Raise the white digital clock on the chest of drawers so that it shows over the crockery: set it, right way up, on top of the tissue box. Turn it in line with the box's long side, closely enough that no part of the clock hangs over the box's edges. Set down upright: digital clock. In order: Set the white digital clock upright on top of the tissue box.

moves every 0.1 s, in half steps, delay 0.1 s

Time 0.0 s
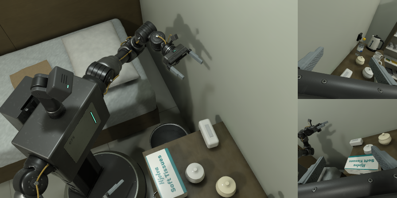C557 R458779337564520574568530433110e372803259 L522769467567514427427497432110e449809542

hold
L504512492502502502500
L513530483506506502500
L521550469512512505500
L526570459518516509500
L528582453520520511500
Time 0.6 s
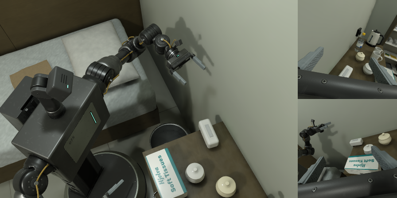C557 R458779337565520574567530433110e372803259 L525777462562520424423499436110e451809542

L528584453522522511500
L526584455524522511500
L524584455524522511480
L522584455524522511500
L522584457524522511500
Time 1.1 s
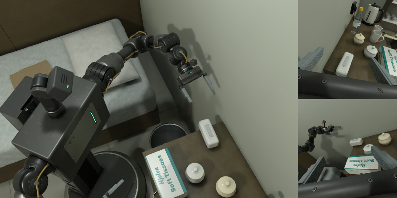C557 R458779337565520574567530432110e372803259 L533800449543542420412502453104e460799542

L520584461522522511500e562486467
L520588461522520511500e565520447
L516582461520518509500
L512570467516516507500
L507556474510510504500
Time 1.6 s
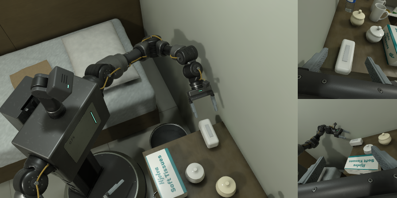C557 R458779337565521574567530433110e372803259 L538823438524560423404501471090e476797532

L503540482506504502500
L500524490
hold
L500502500
hold
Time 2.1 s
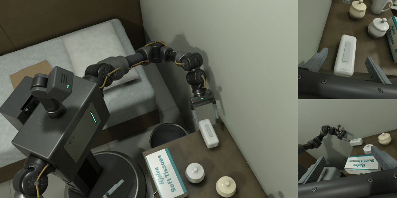C557 R458779337565520574567530433110e372803259 L538830435520563425403500474090e480801526

hold
L500510494
L503528486
L505548476
L507564470
L505564470500498502500
L505552476
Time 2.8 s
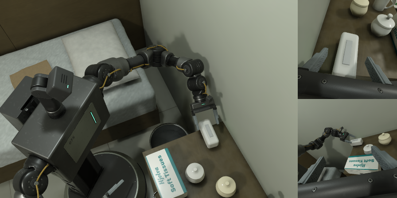C557 R458779337565520574567530433110e372803259 L539840430520563425403500474090e480807522

L505536484
L503526488
L502516494
hold
hold
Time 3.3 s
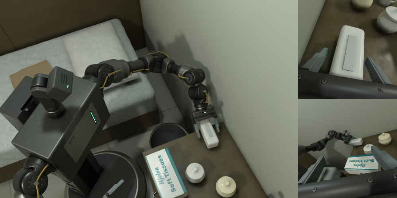C557 R458779337564520574568530433110e372803259 L540849426520563425404499474090e480813518

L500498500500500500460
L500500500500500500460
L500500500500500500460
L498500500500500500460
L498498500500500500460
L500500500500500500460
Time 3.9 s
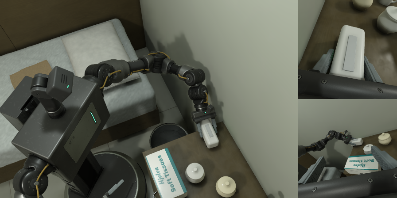C557 R458779337564520574568530433110e372803259 L540850426520563425404499474058e480813518

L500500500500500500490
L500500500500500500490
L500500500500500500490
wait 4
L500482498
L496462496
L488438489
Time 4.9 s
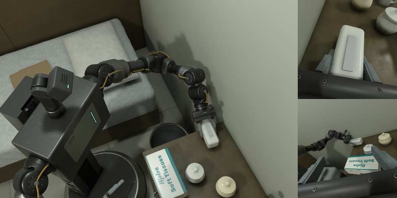C557 R458779337564520574567530433110e372803259 L540847426520563425404499473058e481812518

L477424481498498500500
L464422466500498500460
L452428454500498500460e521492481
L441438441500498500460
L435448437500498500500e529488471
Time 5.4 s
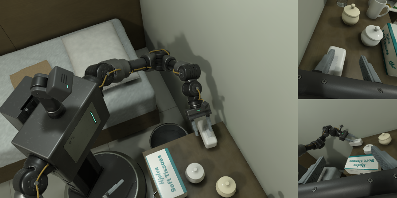C557 R458779337564520574568530433110e372803259 L531828417522563425404500471059e485807517

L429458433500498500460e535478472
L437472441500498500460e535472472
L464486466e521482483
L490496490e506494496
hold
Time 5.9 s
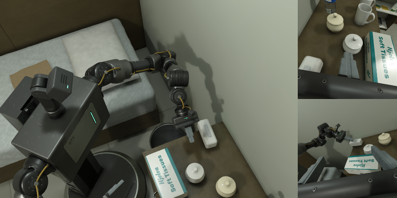C557 R458779337564520574568530433110e372803259 L517820404524563426405500469000e493803509

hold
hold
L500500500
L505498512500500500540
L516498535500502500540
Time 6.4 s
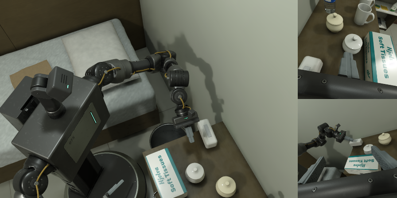C557 R458779337565520574568530433110e372803259 L517820404523563426405500470000e493802510

L529500559500502500540
L540500582500504500540
L548504594500504500540
L552510597500504500540
L548520584500504500535
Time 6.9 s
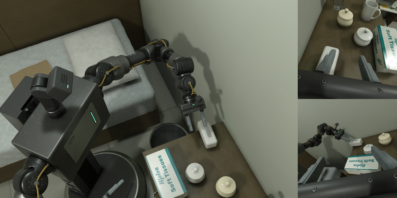C557 R458779337564520574568530433110e372803259 L527821423521563425404500473062e485797524

L543532566500504500500
L534538538
L521538513
L510528498
hold
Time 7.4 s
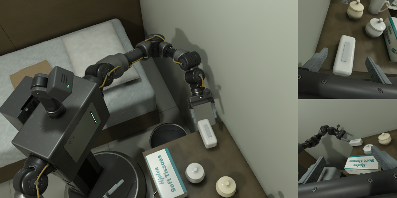C557 R458779337565520574567530433110e372803259 L536830435519563425403500475090e480794530

hold
hold
hold
L502518492500502500500
L505538482
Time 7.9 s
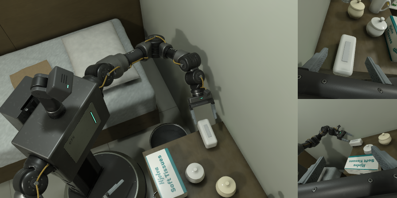C557 R458779337564520574568530433110e372803259 L536831435519563425403500475090e480795530

L505556474
L507566468500502498500
L507560472
L505546480
L503532486
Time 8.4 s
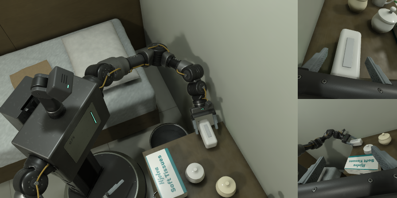C557 R458779337565520574567530433110e372803259 L538845428518563424403500477090e481804523

L502522490
L502510496
hold
hold
L498500500500500500460
L500500500500500500460
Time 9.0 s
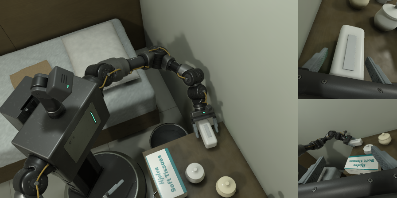C557 R458779337565520574568530433110e372803259 L539850426519563425403501477090e481807521

L500500500500500500460
L500498498500500500460
L500500500500500500460
L500500500500500500490
L500500500500500500490
L500500500500500500490
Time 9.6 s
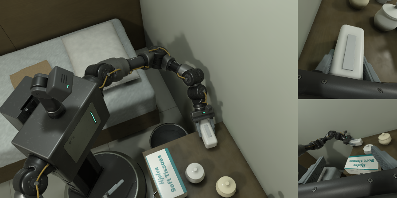C557 R458779337564520574568530433110e372803259 L539850426519563425403501477058e481807521

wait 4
L498482498
L496462496500498500500
L490438490
L481424481500498500500
L466420466498498500500
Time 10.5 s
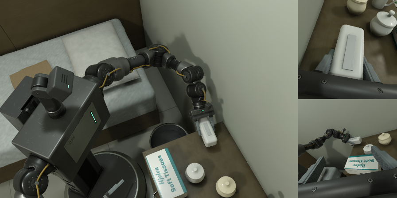C557 R458779337564520574568530433110e372803259 L537840424519563425403501475058e482805522

L452426454498498500500
L443434443500496500500
L437446437
L431458433500498500500
L427466429498496500500
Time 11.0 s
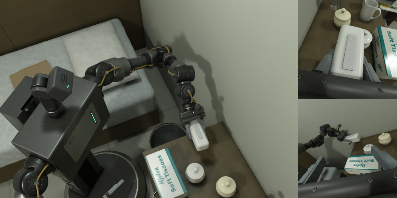C557 R458779337564520574568530433110e372803259 L523824411522563426404501472058e488801517

L427474427
L427482427500498500500e549478430
L427490427500496502500e555454428
L425496426e556446419
L423506428500498500500e553448402
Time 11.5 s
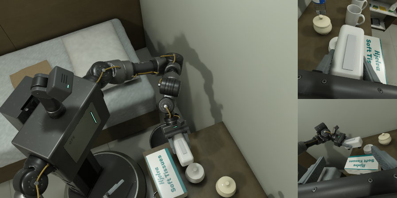C557 R458779337565520574567530433110e372803259 L503819391525563426405500468058e500797499

L427514433500498500500e543448392
L439522441500498500500e531464399
L452528454500498500500e518480417
L467532470e506496448
L483530485e497514480
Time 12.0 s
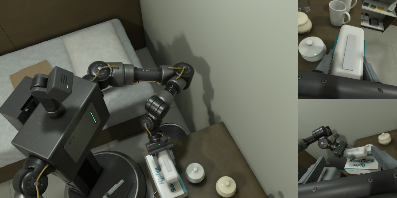C557 R458779337565520574567530433110e372803259 L487825375527563427406501466058e510787473

L494518496
hold
hold
hold
L498498500
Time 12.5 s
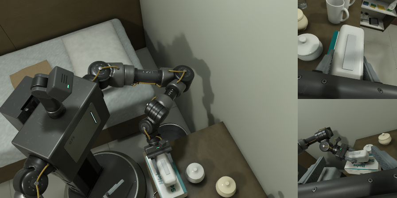C557 R458779337564520574568530433110e372803259 L486828374526563427406501466058e510790471

hold
L498500502
L498504502
L498508502
L500508502
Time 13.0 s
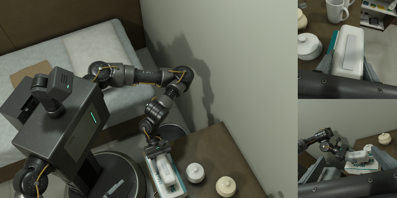C557 R458779337565520574567530433110e372803259 L485829374526563427406501466058e510790471

L500508502
L498508502500498500500
L498510500
L498510500
L500506500
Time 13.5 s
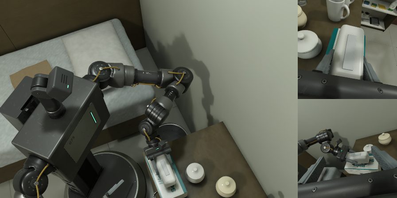C557 R458779337564520574568530433110e372803259 L485832374527563427406501466058e509793472

L500498502
hold
hold
hold
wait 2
L500500500500500500532
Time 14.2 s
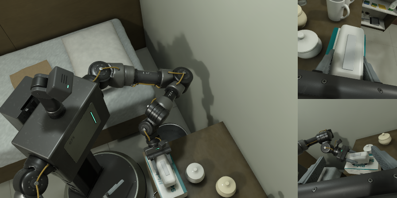C557 R458779337564520574568530433110e372803259 L485832374527563427406501466058e508794472

hold
hold
hold
hold
hold
hold
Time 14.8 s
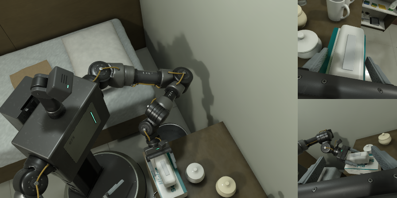C557 R458779337565520574568530433110e372803259 L485832374527563427406501466090e508794472

L500484500
L500462500
L502432500e529392473
L508410502e527358479
L524402509500500500500e514372511
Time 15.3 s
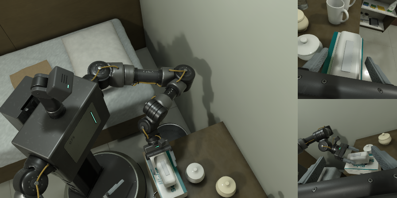C557 R458779337564520574568530433110e372803259 L485824374527563427406500466090e512782468

L539410516e500414544
L555428523e495454568
L565454525e490486578
L555478521e489508564
L543488516
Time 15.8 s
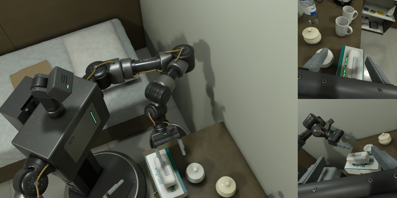C557 R458779337564520574568530433110e372803259 L497803379527563427406500466090e512762480

L526496509
L510498502
hold
hold
hold
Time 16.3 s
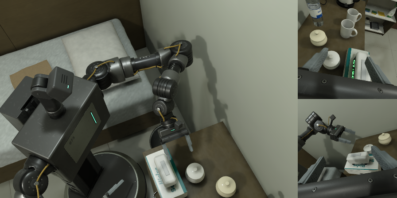C557 R458779337565520574568530433110e372803259 L503802381527563427406500466090e511764486

hold
hold
hold
hold
hold
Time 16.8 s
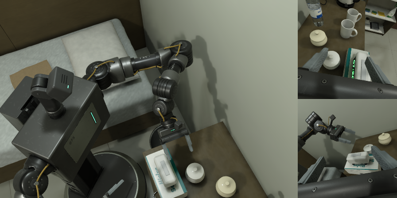C557 R458779337565520574568530433110e372803259 L503802381527563427406500466090e511764486

hold
hold
hold
hold
hold
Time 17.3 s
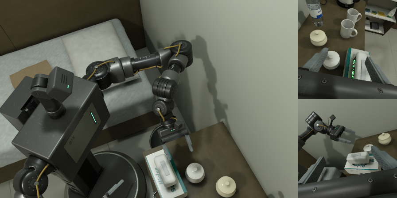C557 R458779337565520574568530433110e372803259 L503802381527563427406500466090e511764486

done
